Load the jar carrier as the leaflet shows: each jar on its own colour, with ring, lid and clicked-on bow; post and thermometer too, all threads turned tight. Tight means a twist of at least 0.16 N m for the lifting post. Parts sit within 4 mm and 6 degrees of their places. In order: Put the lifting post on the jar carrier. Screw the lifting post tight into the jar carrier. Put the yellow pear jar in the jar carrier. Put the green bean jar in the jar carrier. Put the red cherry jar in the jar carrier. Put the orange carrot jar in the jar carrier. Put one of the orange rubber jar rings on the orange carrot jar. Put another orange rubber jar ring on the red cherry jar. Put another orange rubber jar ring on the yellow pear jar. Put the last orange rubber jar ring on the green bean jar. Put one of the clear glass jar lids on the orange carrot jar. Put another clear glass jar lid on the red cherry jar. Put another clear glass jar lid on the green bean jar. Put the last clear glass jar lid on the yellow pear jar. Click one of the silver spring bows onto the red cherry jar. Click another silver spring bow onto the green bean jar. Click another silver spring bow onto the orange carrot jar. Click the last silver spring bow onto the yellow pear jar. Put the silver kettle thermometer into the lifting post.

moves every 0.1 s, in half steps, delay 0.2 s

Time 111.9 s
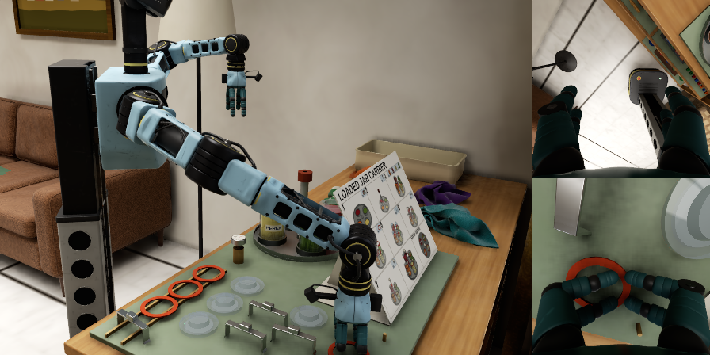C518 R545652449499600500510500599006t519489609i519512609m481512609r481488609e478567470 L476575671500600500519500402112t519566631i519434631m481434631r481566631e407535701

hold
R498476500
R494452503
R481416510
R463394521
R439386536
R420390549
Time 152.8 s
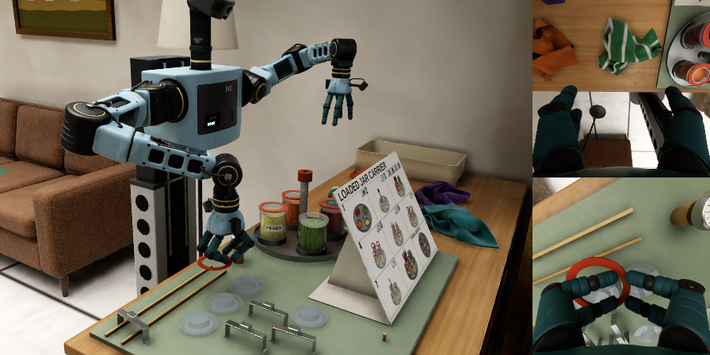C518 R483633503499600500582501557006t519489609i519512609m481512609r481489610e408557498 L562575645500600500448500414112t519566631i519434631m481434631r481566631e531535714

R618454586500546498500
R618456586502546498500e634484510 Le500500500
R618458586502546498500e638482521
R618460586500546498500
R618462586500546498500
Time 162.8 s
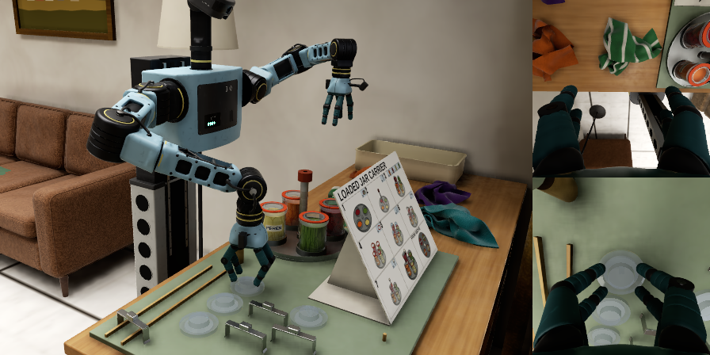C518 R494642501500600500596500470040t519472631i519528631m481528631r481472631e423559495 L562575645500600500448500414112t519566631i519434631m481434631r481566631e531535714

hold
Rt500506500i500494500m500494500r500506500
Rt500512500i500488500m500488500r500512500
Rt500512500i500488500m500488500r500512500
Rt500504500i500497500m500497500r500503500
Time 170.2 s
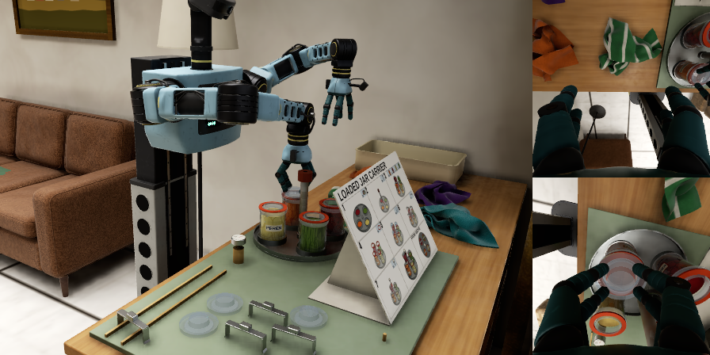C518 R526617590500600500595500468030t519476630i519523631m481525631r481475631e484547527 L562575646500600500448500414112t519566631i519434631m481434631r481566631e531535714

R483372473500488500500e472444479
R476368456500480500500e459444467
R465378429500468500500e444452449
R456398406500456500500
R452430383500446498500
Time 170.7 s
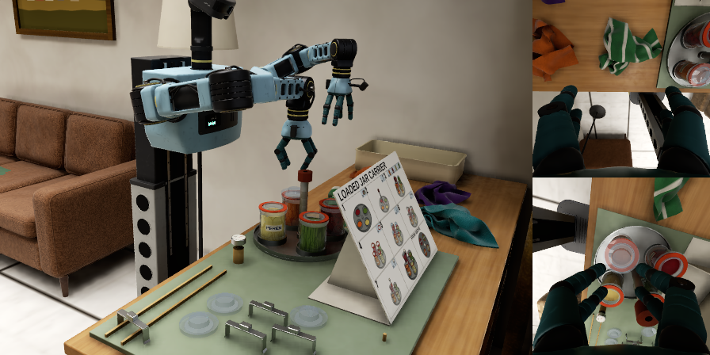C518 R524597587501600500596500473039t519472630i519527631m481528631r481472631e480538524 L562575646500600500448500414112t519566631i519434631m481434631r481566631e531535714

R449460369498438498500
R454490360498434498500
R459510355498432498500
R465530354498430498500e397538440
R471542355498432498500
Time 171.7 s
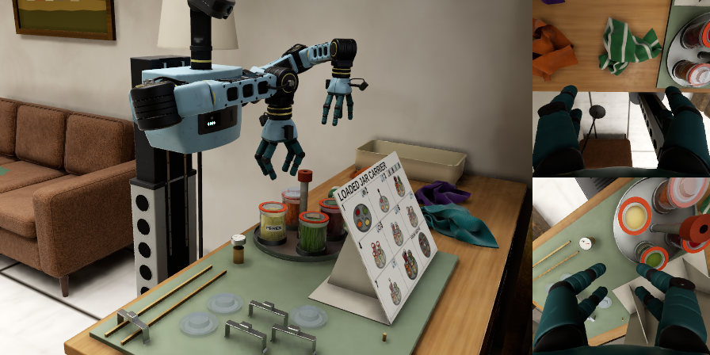C518 R511591536504600502585496553039t519472630i519528631m481528631r481472631e443545498 L562575645500600499448499414112t519566631i519434631m481434631r481566631e531535714

R508578368495438497500
R515580371495438497500
R521582372495440495500
R527584373493440495500e516520501
R532584376493442495500
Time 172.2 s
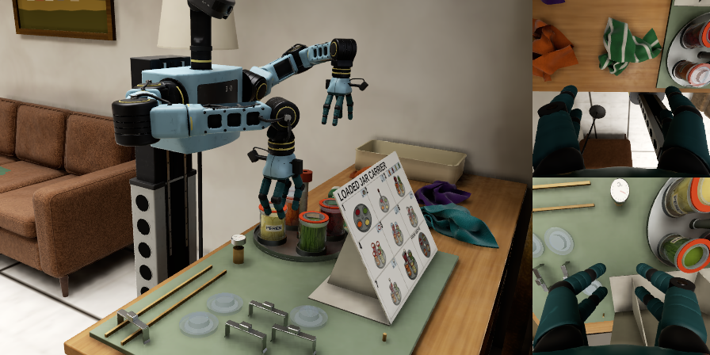C518 R513605510505600503554495584039t519472630i519528631m481528631r481472631e435552495 L562575645500600500448500414112t519566631i519434631m481434631r481566631e531535714

R536584377493442495500
R539584381493444495500
R541586389493448495500
R539582401493452495500
R531570423495462495500
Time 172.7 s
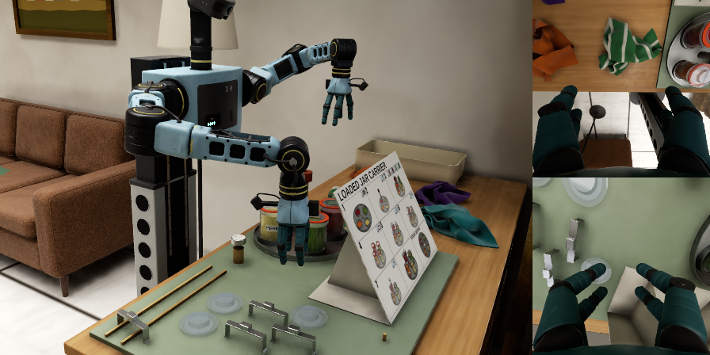C518 R520622485506600503517496599039t519472630i519528631m481528631r481472631e441557497 L562575645500600500448500414112t519566631i519434631m481434631r481566631e531535714

R523556447495474495500
R511534470495486497500
R504518487
hold
hold
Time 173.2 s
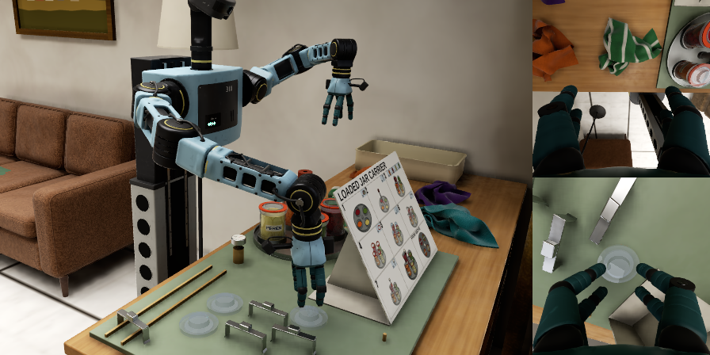C518 R527635471508600504492497600039t519472630i519528631m481528631r481472631e454564501 L562575645500600500448500414112t519566631i519434631m481434631r481566631e531535714

hold
R498500500
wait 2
R498510500
R498522502
R500536502
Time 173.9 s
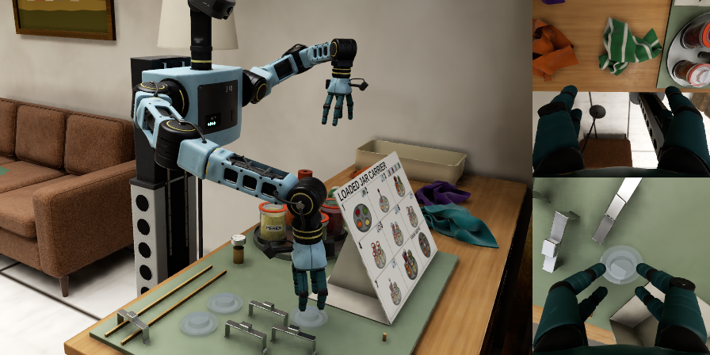C518 R527636470508600502491498600039t519472630i519528631m481528631r481472631e455565502 L562575645500600500448500414112t519566631i519434631m481434631r481566631e531535714

R498542502
R498538502
R498530500
R498518502
hold
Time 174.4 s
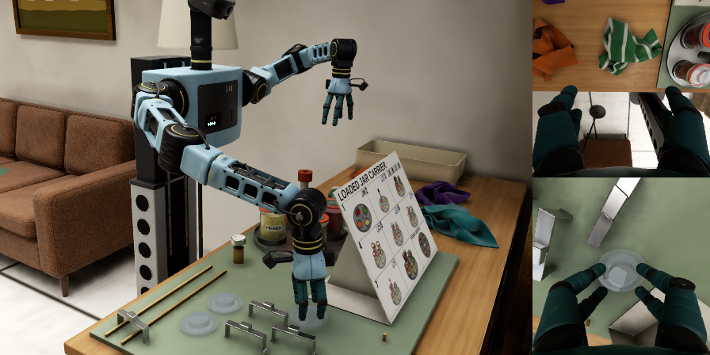C518 R527642470508600502491498600039t519472630i519528631m481528631r481472631e456568503 L562575645500600500448500414112t519566631i519434631m481434631r481566631e531535714

Rt499499501
Rt499505501i500495500m500495500r500505500
Rt499511501i500489501m500489501r500511501
Rt500511500i500489500r500511500
Rt500511500i500489500m500489500r500511500
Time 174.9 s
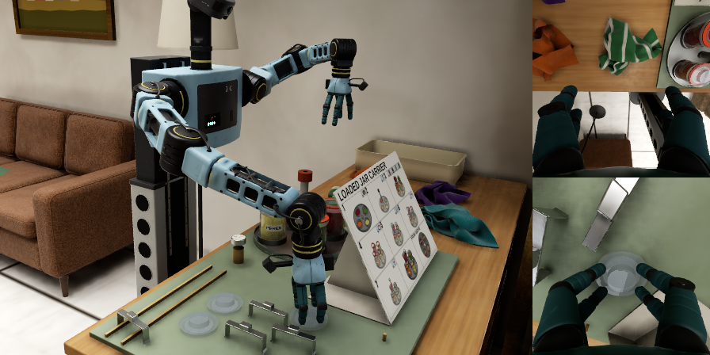C518 R527644470508600501491499600038t519473631i519527631m481527631r481472631e457569504 L562575646500600500448500414112t519566631i519434631m481434631r481566631e531535714

Rt500503498i500492497m500492497r500507497
Rt500509495i500482492m500482491r500516492
Rt500515492i500475487m500475487r500524487
R496504499500500498500t500514494i500476489m500477489r500523489
Ri500478490
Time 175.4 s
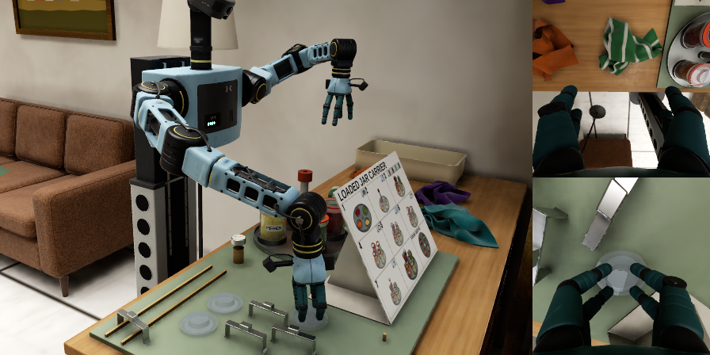C518 R527644470508600502491499600022t519481630i519519631m481519631r481481631e457569504 L562575646500600500448500414112t519566631i519434631m481434631r481566631e531535714

hold
hold
hold
R498482498
R496458501
R495420505e478458482
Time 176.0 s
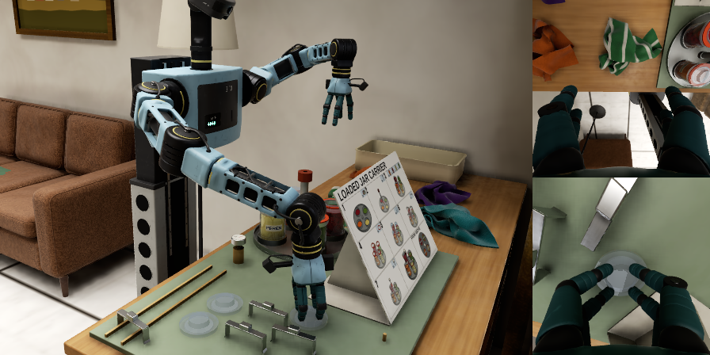C518 R527644470509600502491499600020t519482629i519518630m481518630r481482630e457569504 L562575646500600500448500414112t519566631i519434631m481434631r481566631e531535714

R490388514500502500500
R485368527
R479362540500504500500
R474364558502506500500
R471372573502510502500e448448483 Le500496498
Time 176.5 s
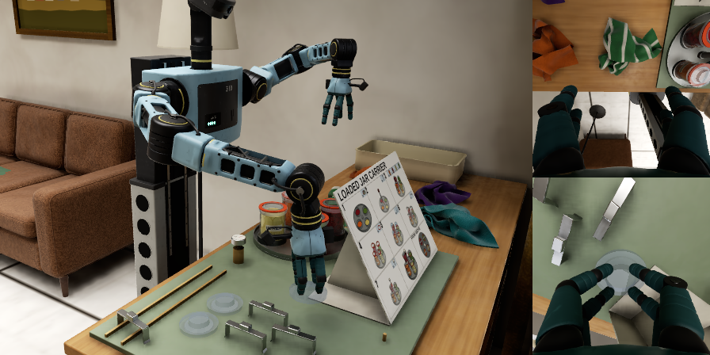C518 R526627472509600501492500600020t519482629i519518630m481517630r481482630e451561500 L562575645500600500448500414112t519566631i519434631m481434631r481566631e531535714

R470384589502512502500m500480491
R472396605502514502500t499513496i500478490m500480491r500521491
R479410620502516502500
R487422628502518502500
R501434636502520502500m500480490
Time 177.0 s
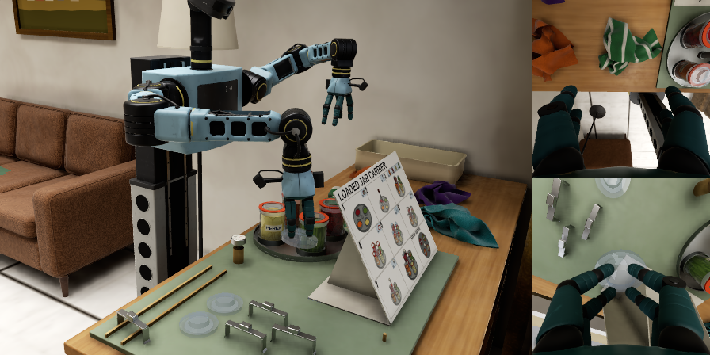C518 R521603488509600500499500600016t519484629i519516629m481514629r481485629e440552496 L562575645500600500448500414112t519566631i519434631m481434631r481566631e531535714

R511444638502520502500e534472510
R526448640502520502500
R536452638502522502500
R548456638502522502500i501479491m500479489r501520490
R556462636502522500500
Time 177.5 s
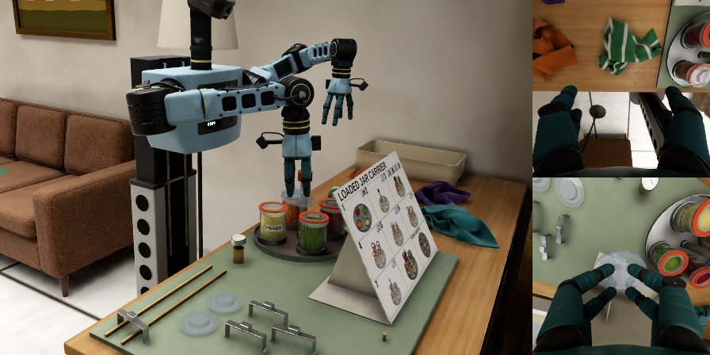C518 R523591515509600499513500599016t519484629i519516629m481514629r481485630e442546497 L562575645500600500448500414112t519566631i519434631m481434631r481566631e531535714

R563470635500520500500e601472553
R567478634502520500500e601470563
R569490632502520500500
R571502629502522498500
R568522626500522498500
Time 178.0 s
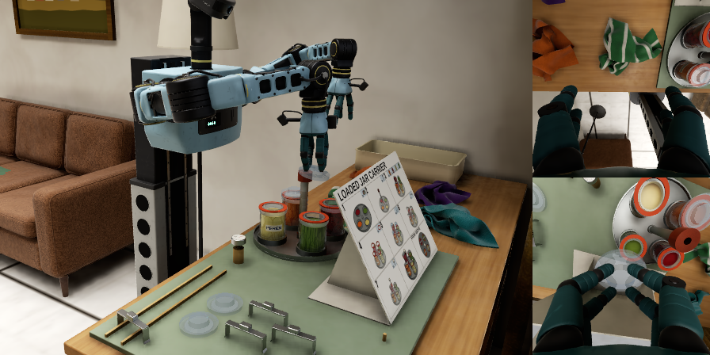C518 R535584541508600498527499596016t519484629i519516629m481514629r481485630e461541506 L562575645500600500448500414112t519566631i519434631m481434631r481566631e531534714

R563542623500520498500i501479491m500478488r501520490
R554570608500518498500
R543594592501514496500e559536566
R528612566501510496500
R516616542501506496500
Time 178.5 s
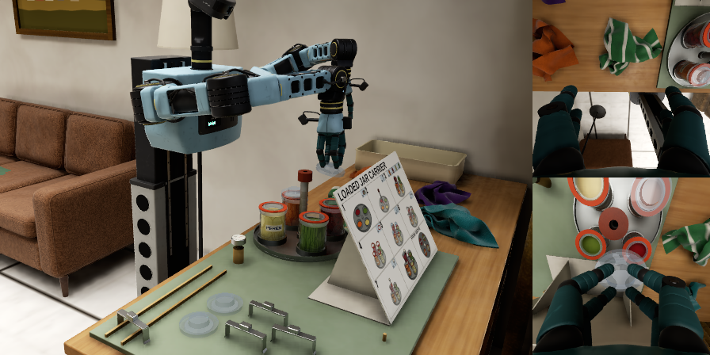C518 R548592566507600497541500591016t519483629i519516629m481514629r481485630e480541522 L562575646500600500448500414112t519566631i519434631m481434631r481566631e531535714

R506602521502504498500
R502578510
R499546504
R498522500i501479491m501477487r501521490
Ri501480492m501477487r501521490
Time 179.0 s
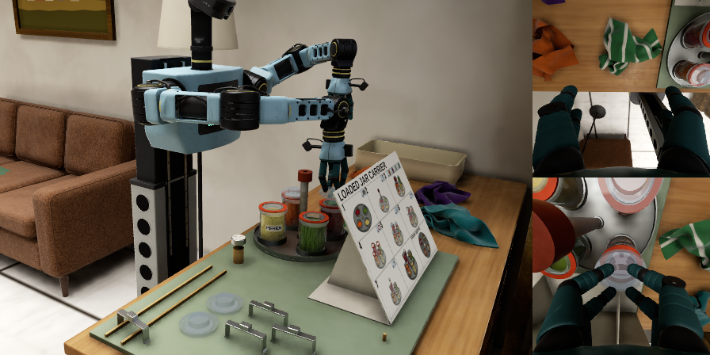C518 R552612573508600497544499590016t519483629i519516629m481514629r481485630e486550529 L562575645500600500448500414112t519566631i519434631m481434631r481566631e531534714

Ri501480492m501477487r501521490
Ri501480492m501477487r501521490
Ri501480492m501477487r501521490
Ri501480491m501477486r501521489
Ri501480491m501477486r501521489
Ri501480491m501477486r501521489
Ri501480492m501477486r501521490
Rt499513496i502480492m501476486r502521490
Ri502480492m501476486r502521490
R498502498i502480492m501476486r502521490
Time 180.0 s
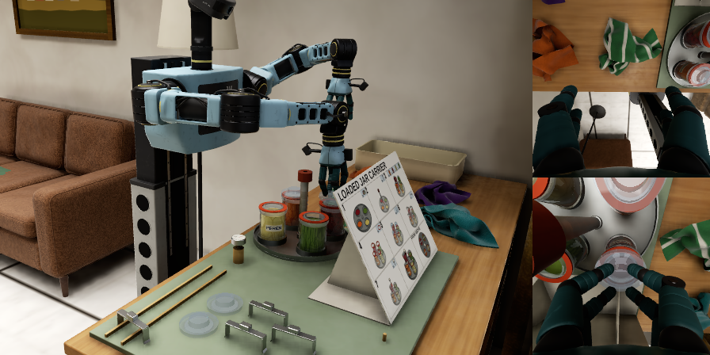C518 R552614573508600497544499590016t519483629i519516630m481514629r481485630e486552529 L562575646500600500448500414112t519566631i519434631m481434631r481566631e531535714

R500512498t499513495i502481492m501476486r502521490
R500518498i502481492m501476486r502521490
R500520498i502481492m501476486r502521490
R498516498t499507498i501490497m501487494r501511496
Rt499500500i500499500m500500501r500500501
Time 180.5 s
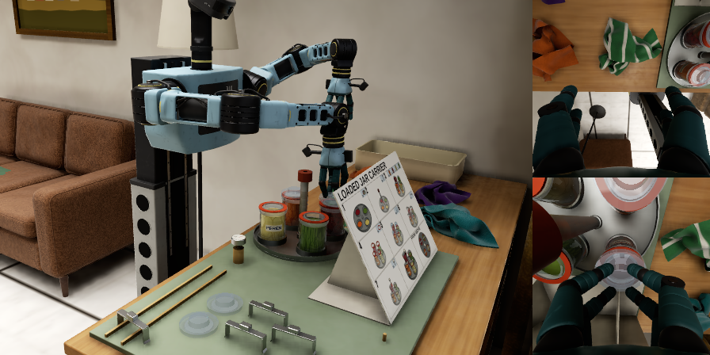C518 R552615573508600497544499590016t519483630i519515630m481514629r481485630e486552529 L562575646500600500448500414112t519566631i519434631m481434631r481566631e531535714

Rt500498500i500502500m500502500r500497500
Rt500496500i500503499m500504500r500495500
Rt500493500i500506499m500509500r500490501
Rt499491501i500507500m500512502r500487502
Ri500508501m500513502r500488502
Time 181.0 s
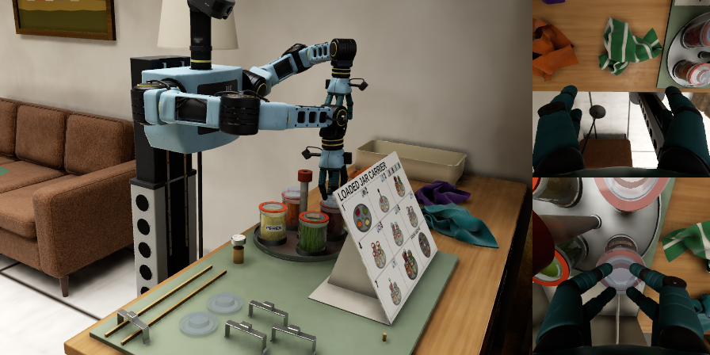C518 R552616573509600497544499590022t519481630i519519631m481515629r481485629e486553529 L562575646500600500448500414112t519566631i519434631m481434631r481566631e531534714

Rt499498501i500505501m500507502r500495501
Ri500502500m500502500r500499500
Ri500499500m500499500r500502500
Ri500499500
hold
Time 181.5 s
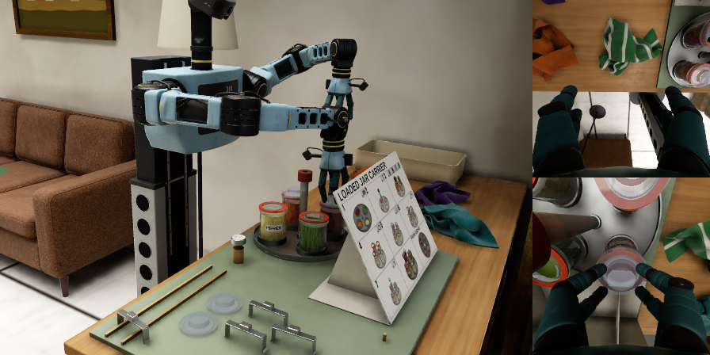C518 R552617573508600497544499590037t518474631i519527631m481528631r481472631e486554529 L562575646500600500448500414112t519566631i519434631m481434631r481566631e531535714

hold
R496484489
R493466475t500497500i500502500m500502500r500498500
R485456440e475472462
R475460409500502502500t500499500
R466474380
R457488366
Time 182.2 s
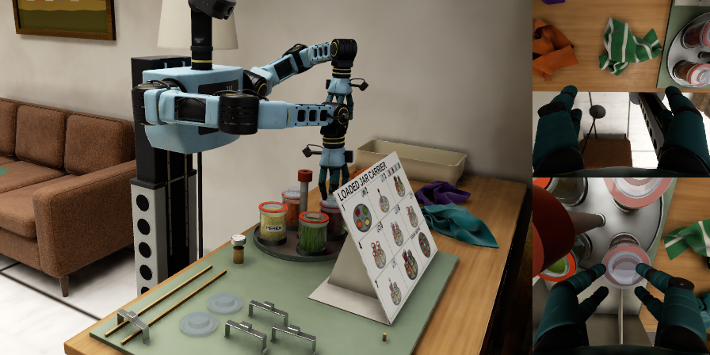C518 R552613570508600497544499590039t518472631i519527631m481528631r481473631e484552527 L562575646500600500448500414112t519566631i519434631m481434631r481566631e531535714

R450502359501502504500
R444512360
R438520363501502504500e421508435
R431524368501502504500e416508440
R424528372501502504500e411508445
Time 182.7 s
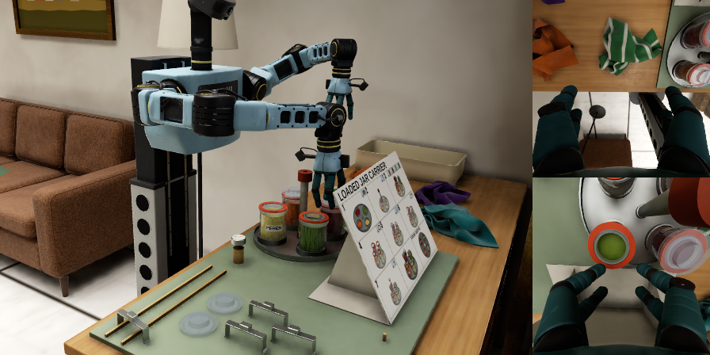C518 R544611544507600498546499589040t518472631i519528631m481528631r481472631e471551511 L562575645500600500448500414112t519566631i519434631m481434631r481566631e531535714

R416532377501502504500e410514452
R411534382501502504500e407510458
R408536387501502504500
R401536392501502504500
R396538397501504504500
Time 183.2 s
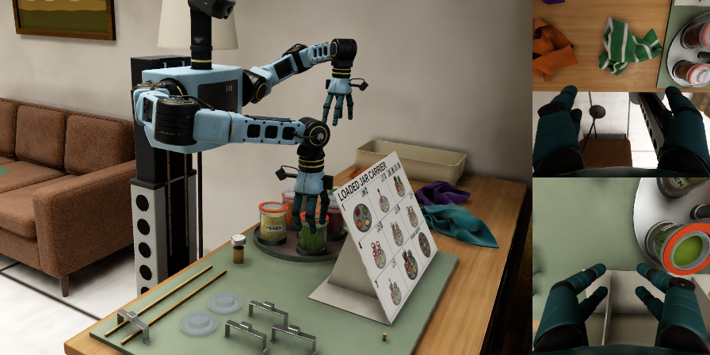C518 R529617518505600499547499588040t518472631i519528631m481528631r481472631e453553500 L562575645500600500448499414112t519566631i519434631m481434631r481566631e531535714

R390538402
R388540409501502504500
R382540414501502504500
R382542420
R383542428499502504500
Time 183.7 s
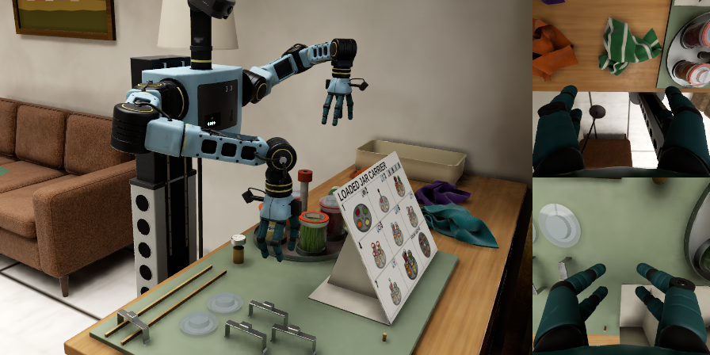C518 R509624498503600500548499588040t518472631i519528631m481528631r481472631e432555495 L562575645500600500448500414112t519566631i519434631m481434631r481566631e531535714

R391544439
R412542455
R438538471500502502500
R465524484
hold
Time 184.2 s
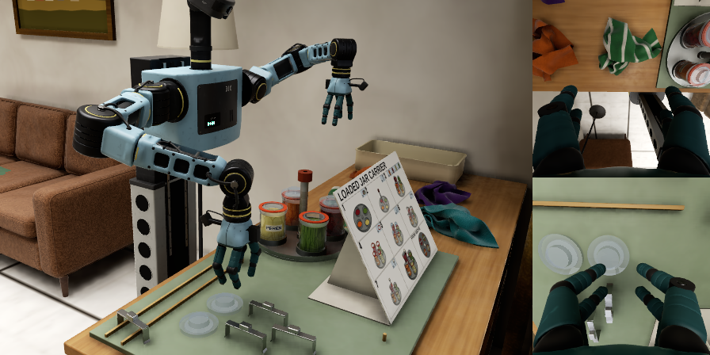C518 R487633483501600500549499587040t518472631i519528631m481528631r481472631e413558496 L562575645500600500448500414112t519566631i519434631m481434631r481566631e531535714

hold
hold
hold
hold
hold
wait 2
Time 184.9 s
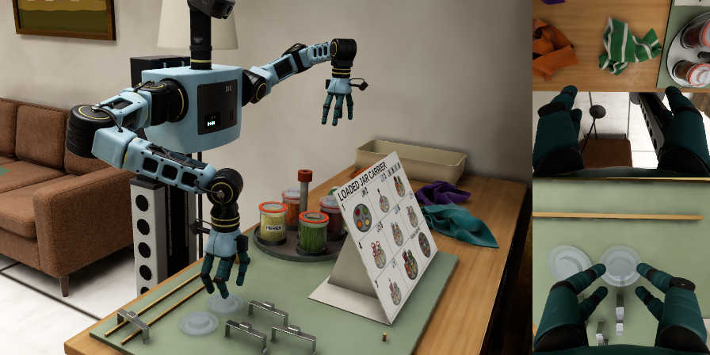C518 R482636481501600500550499587040t518472631i519528631m481528631r481472631e411558497 L562575645500600500448500414112t519566631i519434631m481434631r481566631e531534714

R501500504
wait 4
R498508500
R496520499
R496532499
R496538501498500502500
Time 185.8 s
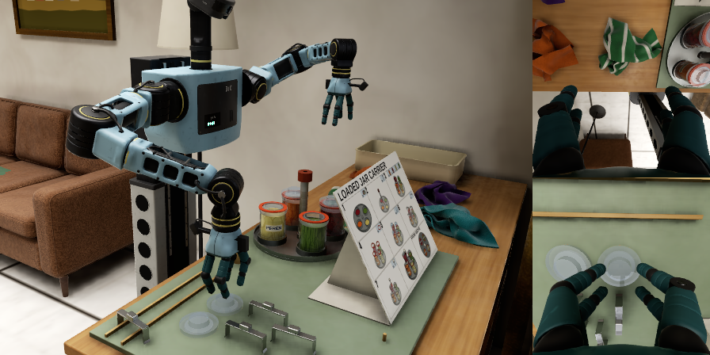C518 R483637482501600500550499587040t518472631i519528631m481528631r481472631e411558497 L562575645500600500448500414112t519566631i519434631m481434631r481566631e531534714

R498536500
R498528500e512502498
Re506500499
hold
hold
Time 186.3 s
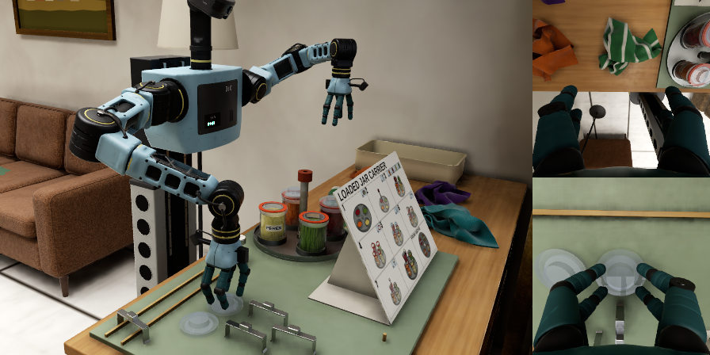C518 R482644481499600500550500587040t518472631i519528631m481528631r481472631e413560496 L562575645500600500448500414112t519566631i519434631m481434631r481566631e531534714

Rt500506500i500494500m500494500r500506500
Rt500512500i500488500m500488500r500512500
Rt500512500r500512500
Rt500505500i500492500m500492500r500508500
Rt500505497i500493497m500493497r500508496
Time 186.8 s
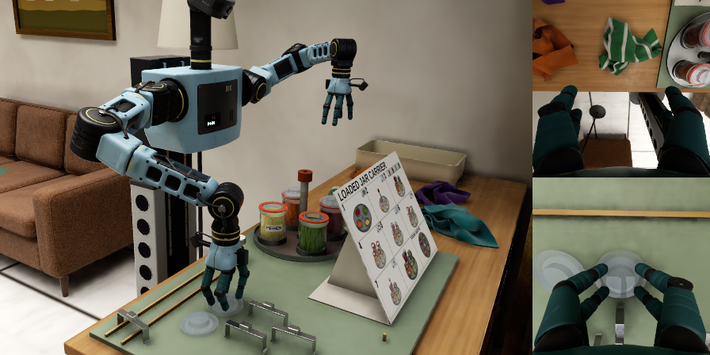C518 R482644481500600500550501587030t518477631i519524631m481524631r481477631e413559496 L562575645500600500448500414112t519566631i519434631m481434631r481566631e531534714

Rt500512494i500482492m500483492r500518491
Rt500517492i500476488m500476488r500525487
Rt500511496i500485494m500485494r500517493
R498500502r500516494
hold
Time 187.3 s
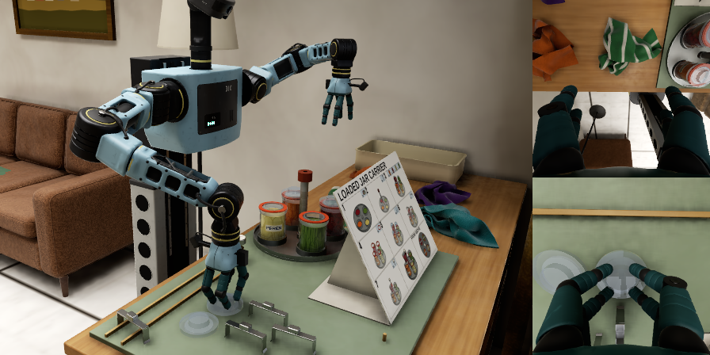C518 R482644481500600500550500587020t519482630i519518630m481518630r481482630e413559496 L562575645500600500448500414112t519566631i519434631m481434631r481566631e531534714

Rt500509497
hold
Rt500510496i500484493m500485494r500517493
R501494506t499513495i500480491m500481492r500521491
R506484511t499515494i500478490m500478490r500523489
R519470525t499509497i500485494m500486494r500516494
R535456544500502498500r500515494
R553446568
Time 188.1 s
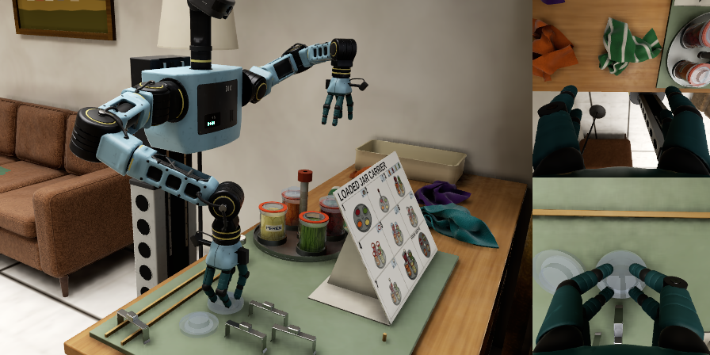C518 R483643482500600500550501587020t519482630i519518630m481518630r481482630e413559496 L562575645500600500448500414112t519566631i519434631m481434631r481566631e531534714

R567438587500504500500t500511496i500482493m500482493r500518493e545484492
R577434598502504500500t500513495i500480491m500480491r500520491
R582434603502506500500t500514495i500477490m500477490r500523490
R582434605
R583436607500506500500
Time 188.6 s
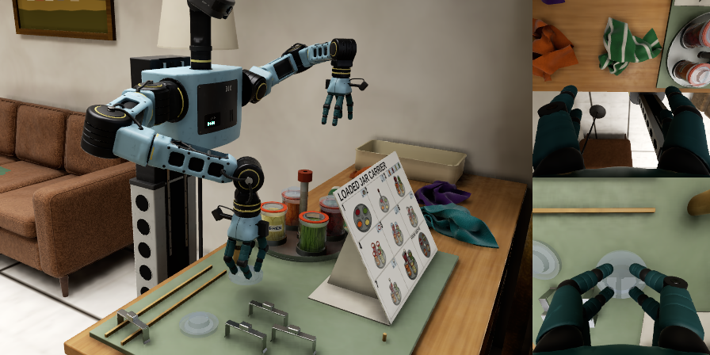C518 R493634495500600499551501586020t519482630i519518630m481518630r481482630e419557495 L562575645500600500448500414112t519566631i519434631m481434631r481566631e531534714

R583436607e598480504
R583438607500506500500e604480513
R583440607e603476520
R585442608502506500500e609480529
R583446609e608476537
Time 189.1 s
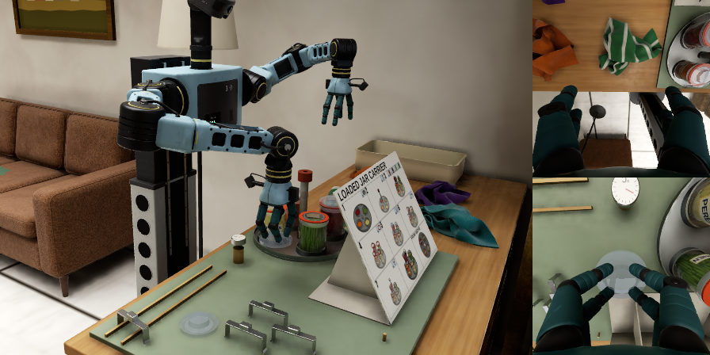C518 R512620518500600499555501584019t519482630i519518630m481518630r481482630e437554496 L562575645500600500448500414112t519566631i519434631m481434631r481566631e531534714

R585450610502506498500
R581460607
R575476598502504498500
R557496577
R538516550502502498500
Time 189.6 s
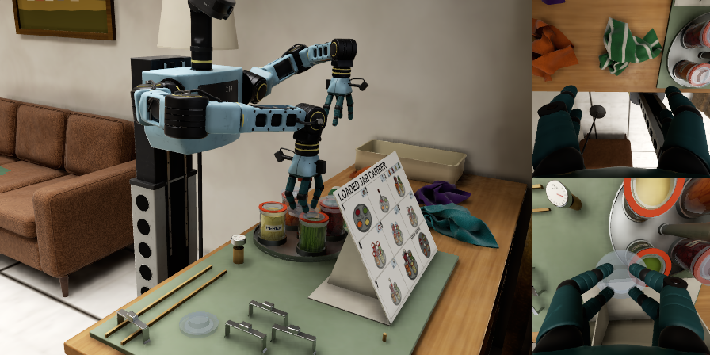C518 R529610539500600500558500582019t519482630i519518630m481518630r481482630e459550503 L562575645500600500448500414112t519566631i519434631m481434631r481566631e531535714

R519524525
R506518509500502498500
hold
hold
hold
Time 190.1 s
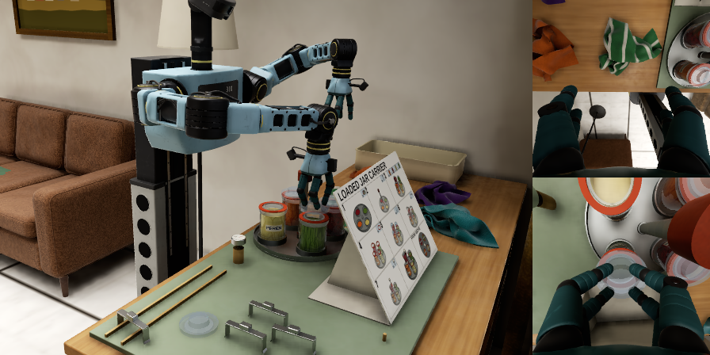C518 R536613548500600500559500581019t519482630i519518630m481518630r481482630e469551510 L562575645500600500448500414112t519566631i519434631m481434631r481566631e531535714

R498500498
hold
Ri501477490m501478491r501523490
Ri501477490m501478491r501523490
Ri501477490m501478491r501523490
Ri501477490m501478490r501523490
Rt499513495i501477490m501478490r501523490
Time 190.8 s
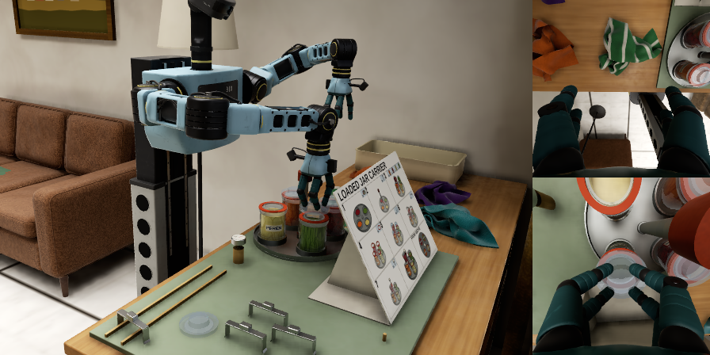C518 R536613548500600500559500581019t519482630i519518630m481518630r481482630e469551510 L562575646500600500448500414112t519566631i519434631m481434631r481566631e531535714

Ri501477490m501478490r501523490
Ri501477490m501478490r501523490
R496498499i501477490m501478490r501523490
R494498499i501477490m501478490r501523490
Ri501477490m502478490r502523490
R496498499i502477490m502478490r502523490
Ri502477490m502478490r502523490
Ri502477489m502478490r502523490
Ri502477489m502478490r502523490
R498500498i502477489m502478490r502523490
R498510498i502477490m502478490r502523490
R500520498i502477490m502478490r502523490
R500526498i502477490m502478490r502523490
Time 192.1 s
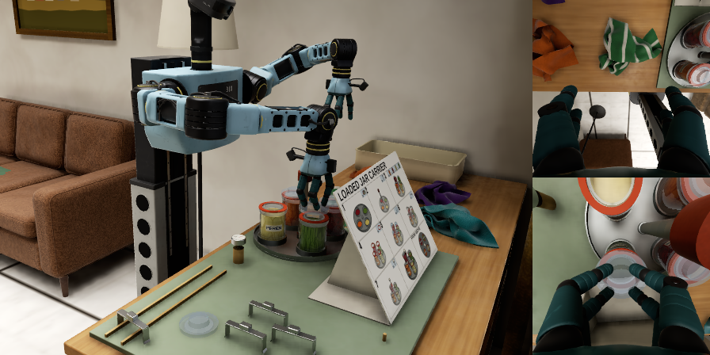C518 R536613548500600500559500581019t519482630i519518630m481518630r481482630e469551510 L562575646500600500448500414112t519566631i519434631m481434631r481566631e531535714

R500526498t499510497i501483493m501483493r501518493
Rt500503499i500494498m500494498r500506498
Rt500499500i500501500m500501500r500499500
R496502499502500500500t500497500i500503500m500503500r500497500
Rt500496500i500504500m500504500r500496500
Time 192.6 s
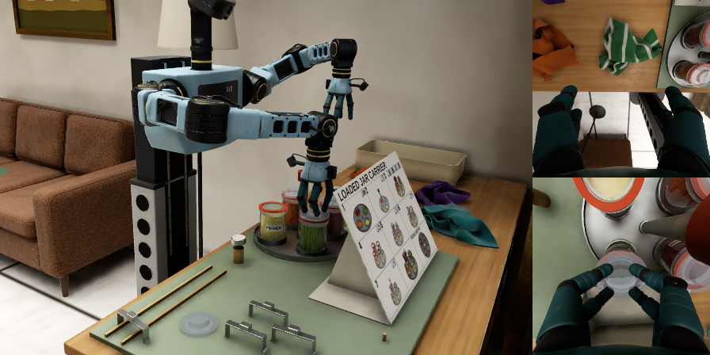C518 R536617547500600500559500581020t519482630i519518630m481518630r481482630e469554510 L562575646500600500448500414112t519566631i519434631m481434631r481566631e531535714

hold
R498500500500500500500
Rr500498500
hold
hold
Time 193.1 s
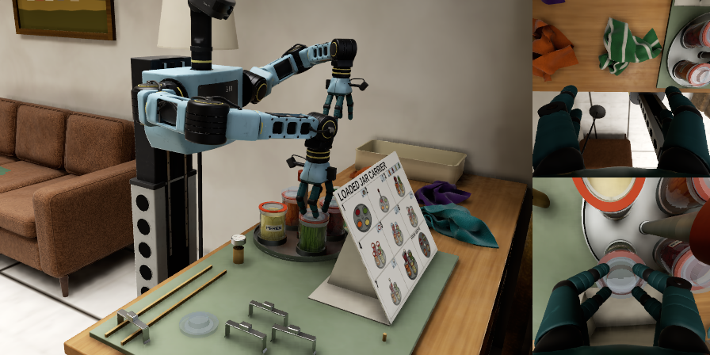C518 R536618547500600501559499581029t519477630i519523630m481523630r481478630e469554510 L562575646500600500448500414112t519566631i519434631m481434631r481566631e531535714

R492482491e493486495
R482464481t500497500i500503500m500503500r500496500
R463456454i500504501m500504501r500496501
R442462429t500496501m500504501
R423478404500498500500i500503501r500498501
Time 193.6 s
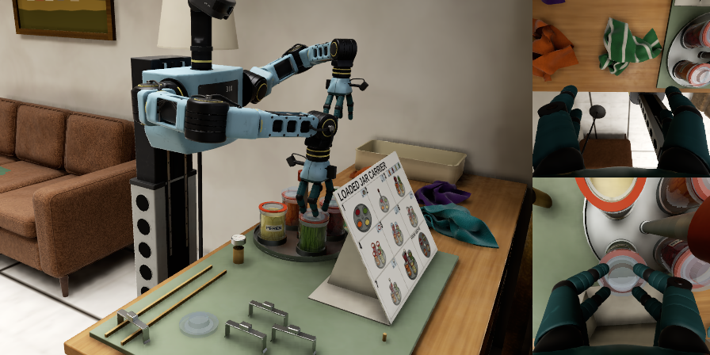C518 R535616546500600500559500581031t519476630i519524630m481523630r481476630e468552509 L562575646500600500448500414112t519566631i519434631m481434631r481566631e531535714

R413494390
R407508383m500501500r500499500e388502454
R405518381m500501500e385502462
R407526383
R408530385498498502500
